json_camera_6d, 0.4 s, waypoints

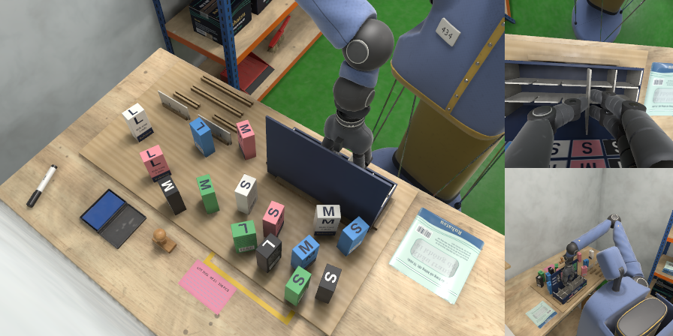R 225 -5 1019, 11 54 83, 79 46 -41, 0, tips 0 -11 176, 15 9 178, -15 9 178. Base. Camera 1916, -5 -51 -86
{"arm": {"position": [0.225, -0.005, 1.019], "rotation": [0.602, -0.704, 0.377, 0.791, 0.458, -0.406], "gripper": 0.000, "thumb": [0.000, -0.011, 0.176], "index": [0.015, 0.009, 0.178], "middle": [-0.015, 0.009, 0.178]}, "base": [0.000, 0.000, 0.000]}

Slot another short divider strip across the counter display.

{"arm": {"position": [0.227, 0.012, 1.046], "rotation": [0.602, -0.703, 0.379, 0.790, 0.458, -0.407], "gripper": 0.000, "thumb": [0.000, 0.002, 0.170], "index": [0.015, -0.002, 0.173], "middle": [-0.015, -0.002, 0.173]}, "base": [0.000, 0.000, 0.000]}
